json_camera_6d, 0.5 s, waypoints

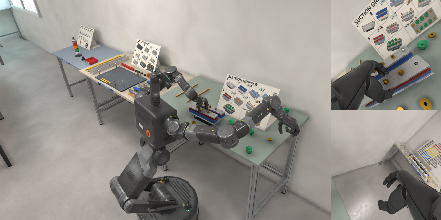R 681 127 1477, 10 83 55, 92 13 -36, 46, tips 15 16 124, 23 77 125, 6 78 126, -10 40 66, -22 39 60. L 277 0 1960, 11 82 56, -72 45 -52, 40, tips 15 -20 124, 24 -74 125, 7 -75 125, -10 -42 56, -22 -41 51. Base. Camera 2066, -11 -83 -55
{"right": {"position": [0.681, 0.127, 1.477], "rotation": [0.369, -0.546, 0.752, 0.924, 0.127, -0.361], "gripper": 0.046, "thumb": [0.015, 0.016, 0.124], "index": [0.023, 0.077, 0.125], "middle": [0.006, 0.078, 0.126], "ring": [-0.010, 0.040, 0.066], "little": [-0.022, 0.039, 0.060]}, "left": {"position": [0.277, 0.000, 1.960], "rotation": [0.681, 0.351, -0.643, -0.724, 0.450, -0.522], "gripper": 0.040, "thumb": [0.015, -0.020, 0.124], "index": [0.024, -0.074, 0.125], "middle": [0.007, -0.075, 0.125], "ring": [-0.010, -0.042, 0.056], "little": [-0.022, -0.041, 0.051]}, "base": [0.000, 0.000, 0.000]}

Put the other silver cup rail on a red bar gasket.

{"right": {"position": [0.681, 0.127, 1.477], "rotation": [0.369, -0.546, 0.752, 0.924, 0.127, -0.361], "gripper": 0.046, "thumb": [0.015, 0.016, 0.124], "index": [0.023, 0.077, 0.125], "middle": [0.006, 0.078, 0.126], "ring": [-0.010, 0.040, 0.065], "little": [-0.021, 0.039, 0.060]}, "left": {"position": [0.278, 0.011, 1.966], "rotation": [0.681, 0.351, -0.643, -0.725, 0.450, -0.522], "gripper": 0.025, "thumb": [0.016, -0.031, 0.122], "index": [0.024, -0.067, 0.124], "middle": [0.006, -0.070, 0.124], "ring": [-0.010, -0.042, 0.056], "little": [-0.021, -0.041, 0.051]}, "base": [0.000, 0.000, 0.000]}
